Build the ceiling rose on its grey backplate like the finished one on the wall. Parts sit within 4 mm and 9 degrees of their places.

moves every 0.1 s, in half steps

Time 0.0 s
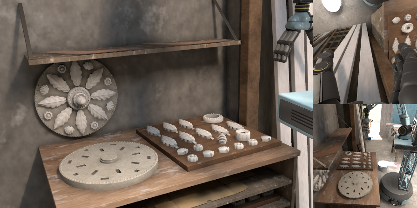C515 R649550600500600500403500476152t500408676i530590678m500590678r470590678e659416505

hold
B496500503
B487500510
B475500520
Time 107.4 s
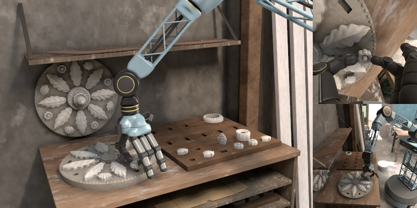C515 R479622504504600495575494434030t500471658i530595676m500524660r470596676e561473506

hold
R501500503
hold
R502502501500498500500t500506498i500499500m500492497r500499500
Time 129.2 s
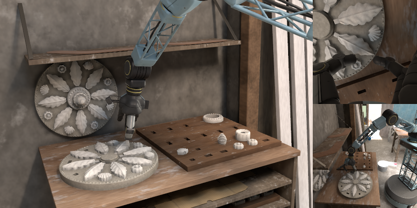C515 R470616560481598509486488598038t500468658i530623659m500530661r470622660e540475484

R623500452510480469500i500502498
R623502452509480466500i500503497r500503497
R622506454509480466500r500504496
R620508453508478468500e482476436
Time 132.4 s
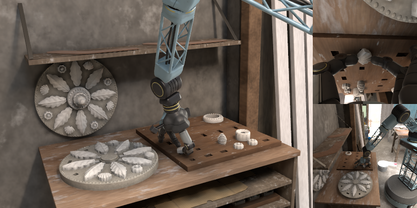C515 R520626541518596521452490587029t500472658i530612667m500524660r470617664e533467462

R500468500i500495503m500493497r500494504
R500470500t500505498i500494504m500492497r500493505
R498480499i500493504m500491496r500492505
Rt500506498i500493504m500490496r500492505
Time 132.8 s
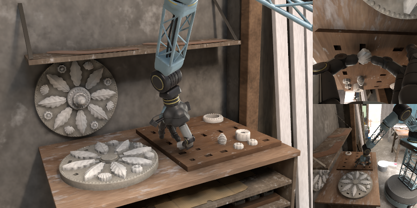C515 R520620541518596521452490587029t500472658i530605671m500524660r470608669e535463461

Ri500493504r500492505
R500500500i500493503r500492504
hold
Ri500496502r500495502
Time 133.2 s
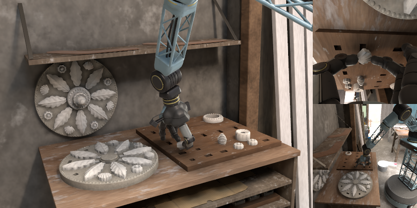C515 R520620541518596521452490587029t500472658i530596675m500524660r470598674e535463461

Ri500498501r500495502
R498500499
hold
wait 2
R494490499500498500500
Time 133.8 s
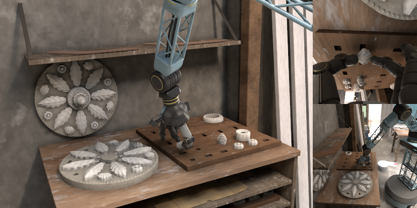C515 R520620541518596521452490587029t500472658i530595676m500524660r470595676e535463461

R483480498499494502500
R454476493497486501500
R425480492496476503500
R394482487495466502500
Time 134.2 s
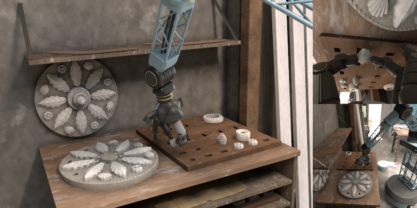C515 R511616540515597521444491582029t500472658i530595676m500524660r470595676e536461460

R379482485496462503500
R370486485496458503500
R368490484496458503500
R370492485498458504500
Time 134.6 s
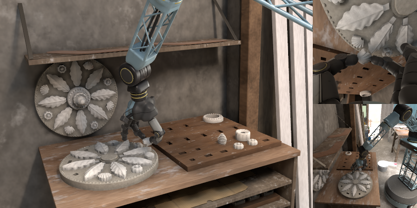C515 R485613536508597521423493563029t500472658i530595676m500524660r470595676e534465460

R368494484500456504500
R366500483500456504500
R366506483500456504500
R368508484503458504500
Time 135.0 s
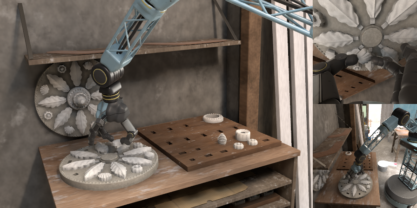C515 R457613533500598522407492536029t500472658i530595676m500524660r470595676e529474462

R370506485503458504500
R368510484503458504500
R373514487504458505500
R388522488504462505500
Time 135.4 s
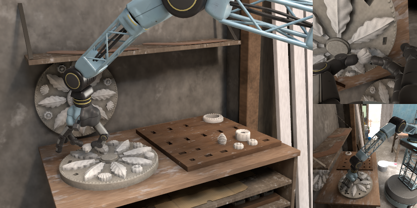C515 R430615529492597523401490507029t500472658i530595676m500524660r470595676e523490465

R408526490504470505500
R442530494503480504500
R470530497503490504500
R489518499
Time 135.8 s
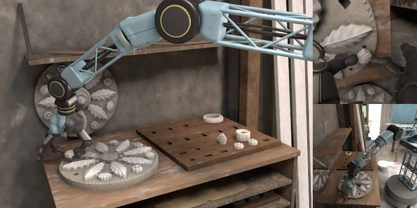C515 R416620528487596523401489491029t500472658i530595676m500524660r470595676e519504466

hold
hold
hold
R501504503t500505498i500499500m500491496
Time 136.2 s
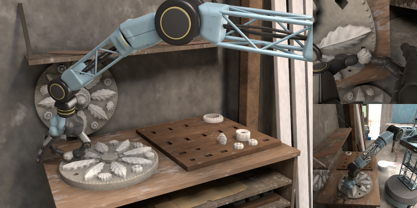C515 R416621528486596523401488491029t500472658i530595676m500524660r470595676e519505466

R501508503t500504499m500493497
R502512501t500503499i500501500m500494497
R500510500i500503499m500495498r500502499
R500512500t500502499i500506498r500505498
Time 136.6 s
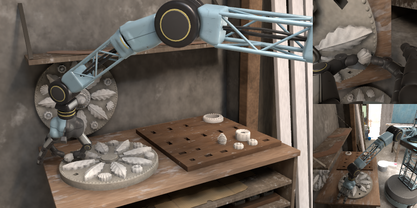C515 R416623528486596523401488491029t500472658i530595676m500524660r470595676e519506466

R500512500i500507497m500496498r500508497
R502514501i500508496r500508496
R500512500i500507496r500507496
R500508500i500506496r500506496
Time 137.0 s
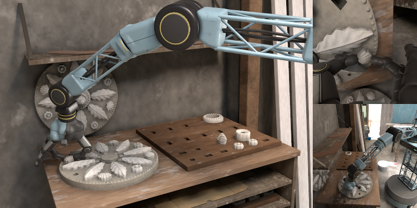C515 R415626528486596523401488491029t500472658i530604672m500524660r470604672e518508467

Ri500505497r500505497
Ri500504497m500497499r500504497
Ri500504498r500503498
Rt500501500i500502499
R502498501i500499501m500499500r500500501
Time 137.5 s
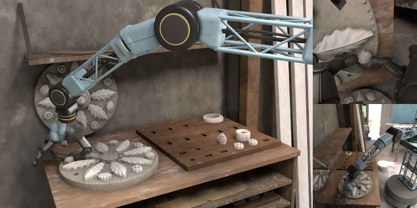C515 R415626528486596523401488491029t500472658i530611668m500524660r470610668e518508467

R502496501t500499500i500497502m500501500r500498501
hold
R502496501t500498500m500501500
R506484501500498500500t500497500i500505496m500504500r500506496
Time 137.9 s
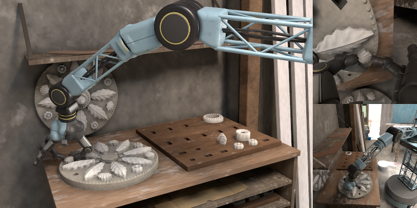C515 R416626528486596523401488491030t500471658i530609669m500525660r470608669e519508467

R517470502t500499500i500510492m500502500r500510493
R544462507500494500500t500497500i500512491m500505500r500513491
R573470512498490499500t500498500i500510492m500503500r500510493e529408504
R602478518498488499500i500507495r500507495e541396513
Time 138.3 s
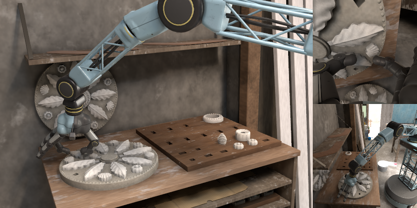C515 R424620529485596523402488487037t500469658i530620661m500529660r470621660e522494467

R619484518499486497500i500504497r500503497
R630484519499482497500i500502498
R635486522499482497500r500502498
R637490523499482497500r500505496
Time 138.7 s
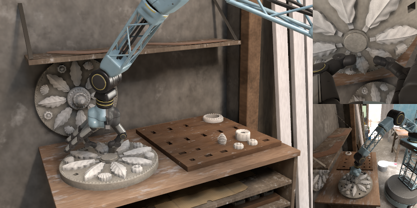C515 R450617533483596521404488475039t500468658i530624658m500530660r470620661e534473473

R637494523497484496500i500501499
R637496523497482496500r500503497
R639496524498482499500
R639498524498482499500
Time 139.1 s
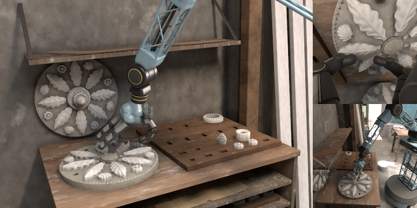C515 R478616538481596519408489463039t500468658i530625657m500530660r470625657e551459483

R637498523498484499500
R635498522499484497500
R635498522499484497500
R629498521498484499500
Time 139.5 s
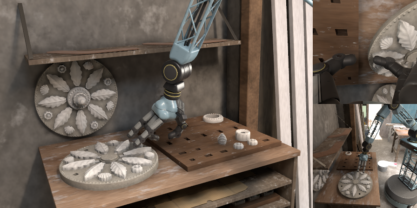C515 R506615543479596516413490452039t500468658i530625657m500530660r470625657e569450494

R625500521498484499500
R619500520498484499500
R615500518500484500500e592486540
R617500519500486500500e591486533
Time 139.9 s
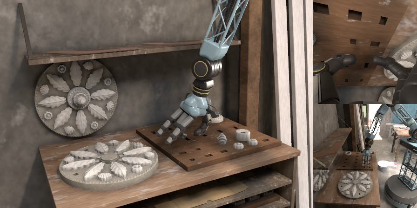C515 R528615546478597514419490443039t500468658i530625657m500530660r470625657e589446503

R619500520500486500500e594488532
R623502520500484500500e601492531
R621502519500484500500e605496529
R621504519500484500500e605498524
